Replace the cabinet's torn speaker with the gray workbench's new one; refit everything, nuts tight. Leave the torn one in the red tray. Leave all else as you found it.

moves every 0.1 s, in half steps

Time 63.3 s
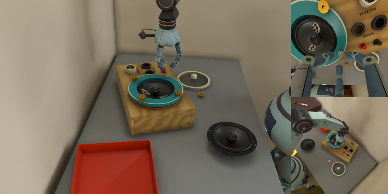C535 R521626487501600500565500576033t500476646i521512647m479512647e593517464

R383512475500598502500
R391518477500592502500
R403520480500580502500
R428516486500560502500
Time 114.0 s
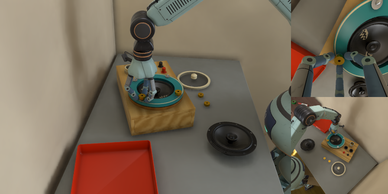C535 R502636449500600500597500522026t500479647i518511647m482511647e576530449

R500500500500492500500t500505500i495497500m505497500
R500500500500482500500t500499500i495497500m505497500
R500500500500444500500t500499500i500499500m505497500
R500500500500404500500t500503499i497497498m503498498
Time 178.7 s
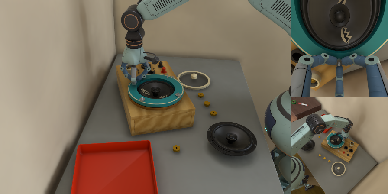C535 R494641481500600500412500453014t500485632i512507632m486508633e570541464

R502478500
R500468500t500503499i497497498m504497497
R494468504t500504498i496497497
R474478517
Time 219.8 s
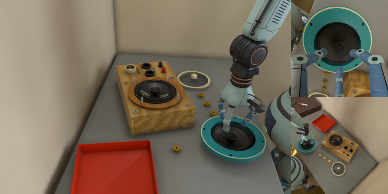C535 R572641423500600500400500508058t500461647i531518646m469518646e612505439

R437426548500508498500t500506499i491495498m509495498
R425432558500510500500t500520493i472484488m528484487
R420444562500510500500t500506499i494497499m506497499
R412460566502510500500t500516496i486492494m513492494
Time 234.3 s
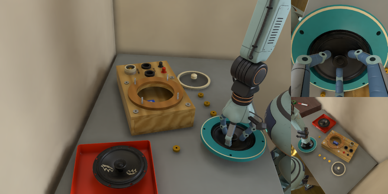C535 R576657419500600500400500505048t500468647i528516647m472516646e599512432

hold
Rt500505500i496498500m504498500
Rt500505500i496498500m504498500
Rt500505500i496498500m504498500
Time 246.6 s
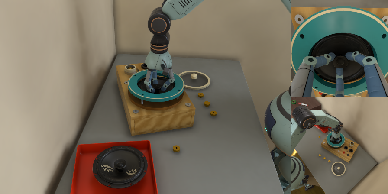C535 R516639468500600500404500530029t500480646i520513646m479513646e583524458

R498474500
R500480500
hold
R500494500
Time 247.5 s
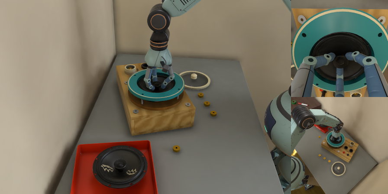C535 R515636468500600500404500530030t500480646i520513646m479513646e584523457

hold
hold
hold
R502494498
R502494498502502500500
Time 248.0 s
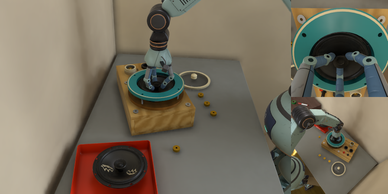C535 R515637468500600500405500530030t500480646i520513646m480513646e584523457

hold
hold
R500494502
hold
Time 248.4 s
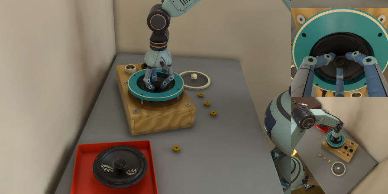C535 R515636468500600500405500530030t500480646i520513646m479513646e584523457

hold
hold
R502498500
R502500500
R500502500
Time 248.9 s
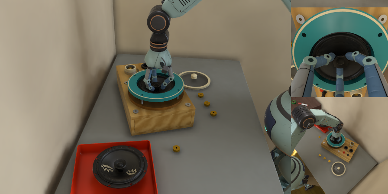C535 R515637468500600500405500530030t500480646i520513646m479513646e584523457

R500502500
R502504500
R502504500
R502508500
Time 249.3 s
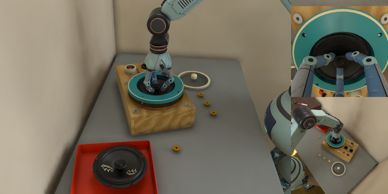C535 R515640468500600500405500530030t500480646i520513646m479513646e583524458

R500510500
R500510500
R500508500
R502506500
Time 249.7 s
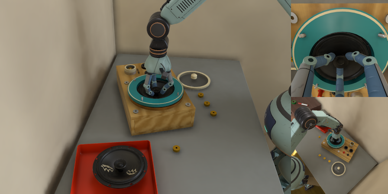C535 R515643468500600500405500530030t500480646i520513646m479513646e581526458

R502504500
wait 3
R500494500
hold
hold
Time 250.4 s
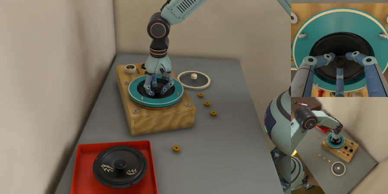C535 R515643468500600500405500530030t500480646i520513646m479513646e581526458

hold
R500494500
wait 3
Rt499521488i465482475m536482474
R502504500t500511496i481491491m520491491
R500506500500498500500t500499500i500500501m500500501
R502506500t500498500i501502500m498501500
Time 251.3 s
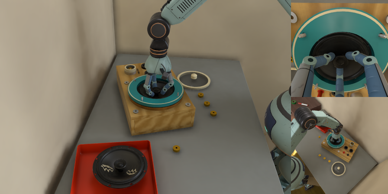C535 R515643468500600500404500530033t500478646i522513647m478513647e581526458

R502504500t500496500i503503500m497502500
R500492500
R500474500
R500458500t500497500i500499500m501500500
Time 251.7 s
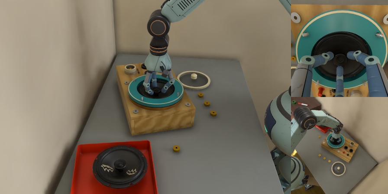C535 R515640468500600500404500530039t500475646i524515647m476515647e582525458

R500450500t500497500m500499500
R500458500i500499500
R500470500
R500484500t500499500
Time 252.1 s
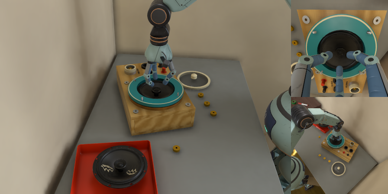C535 R516632468500600500404500530040t500472646i524514646m476514647e586521457

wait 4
Ri501500500m499500500
Rt500492503i507504503m493504503
Rt500475505i522512505m478513505
Rt500459502i536521502m464521502
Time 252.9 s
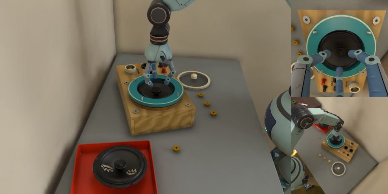C535 R515631468500600500404500530060t500462650i532519650m468519650e586521457

Rt500460498i538522497m462522497
Rt500470495i527515495m474515495
hold
hold
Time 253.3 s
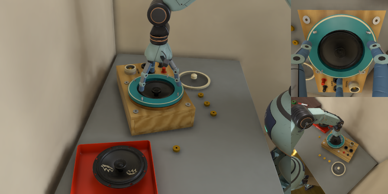C535 R515631468500600500404500530142t500419647i570540647m431540647e586521457

Rm498501499
Rt500501500
R502498498500502500500t500507501i495497500m505497500
R510494494500504500500t500513500i490494500m510494500
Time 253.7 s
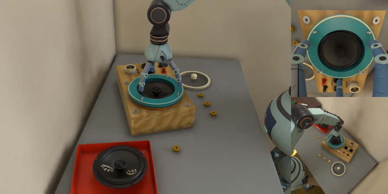C535 R516631468500600500405500530142t500420647i570540647m431540647e586521457

R522488487500506500500t500512500i490495500m510494500
R539486475500510500500t500509499i491495499m509495499
R557488463500514500500t500506500i491495500m509495500
R575492452500518500500t500505500i491495500m510494500
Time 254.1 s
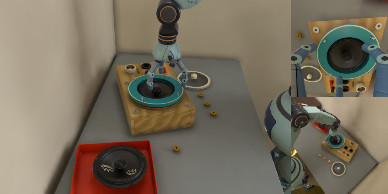C535 R524629463500600501407500537115t500434647i556533647m444532647e593515454

R581498448498520500500t500505500i490494500m510494500
R575506452498520500500t500506500i490494500m510494500
R561512460500516498500t500508500i490494500m510494500
R541516473500512498500t500508500i490494499m510494498
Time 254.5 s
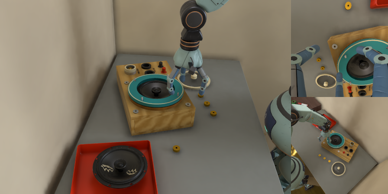C535 R540630452500600500413499550091t500441647i545526647m456525647e603509450

R522518487t500509500i490494495m510494494
R508512496498504500500t500508500i490494491m510494490
Rt500508499i489494487m511494488
Rt500511494i490494491m510494492
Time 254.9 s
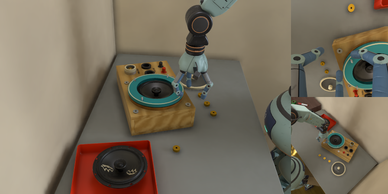C535 R543632451500600500415500553063t500452647i531517638m470517637e604508450

Rt500512491i491495495m509495496
Rt500512489i492495499m508496499
Rt500512491i495497499
Rt500509495i496498500
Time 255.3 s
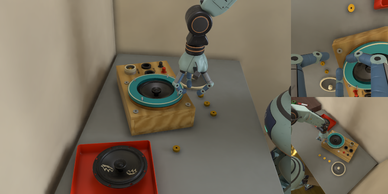C535 R543632451500600500415500553037t500468635i521512633m480512633e604508450

R498500500t500507498
Rt500505500
Rt500505500
hold
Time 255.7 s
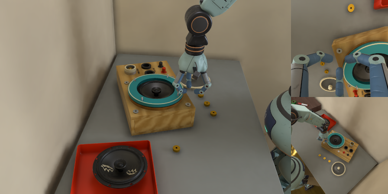C535 R543632451500600500415500553029t500476633i519511633m481511633e604509450

hold
R500518502
R502536502
R502552500
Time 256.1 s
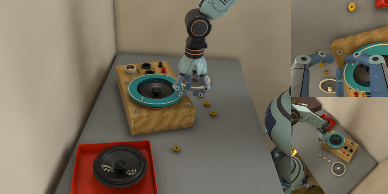C535 R543636451500600500415500553028t500478633i519511633m481511633e601510450

R500558500
R500548500
R500534500
R500520500
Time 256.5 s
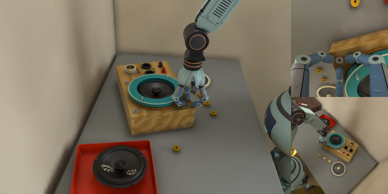C535 R543647451500600500415500553028t500478633i519511633m481511633e594514450

R502512500
hold
R500502500m500499500
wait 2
Rt500505500i496497500m504497500
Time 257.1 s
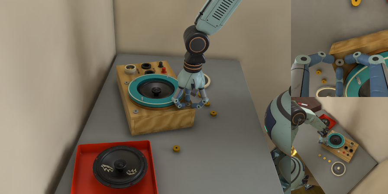C535 R543648451500600500415500553027t500478633i518511633m481511632e593515450

hold
Ri496497500m504498500
Rt500504500i496498500m504498500
Ri496498500m504498500
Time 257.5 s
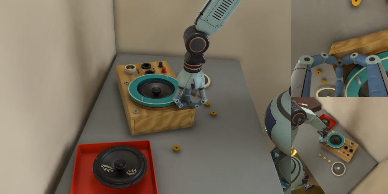C535 R543648451500600500415500553015t500484632i513507632m486508632e593515450

Rt500504500i496498500m504498500
Rt500500499i498499499m502499499
Rt500502498i496498497m504498497
R500502500
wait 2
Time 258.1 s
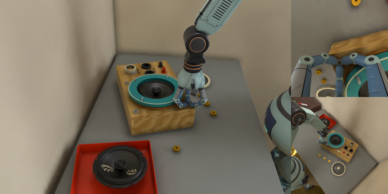C535 R543648451500600500415500553014t500485632i513507632m487507632e593515450

R500488500
R500476500
R500466500i495498497m504498497
R500462500t500503498m505497497
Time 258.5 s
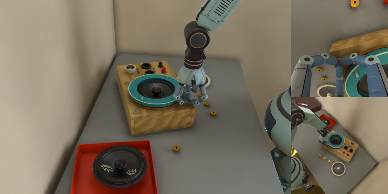C535 R543643451500600500415500553013t500485632i513507632m487507632e596513450

R494452502i494497496
R488448506
R474462515
R461476523
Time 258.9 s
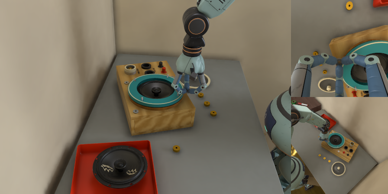C535 R540633453499600500415500553013t500485632i512507632m487507632e601510451

R463490521
R472496517
R486498508
R498500502
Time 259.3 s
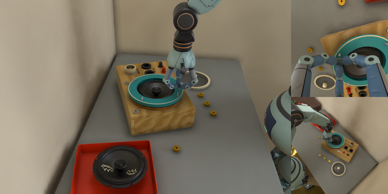C535 R534632456500600499415500553013t500485632i512507632m487507632e598512452

R500500500
hold
R500502500
R500510500
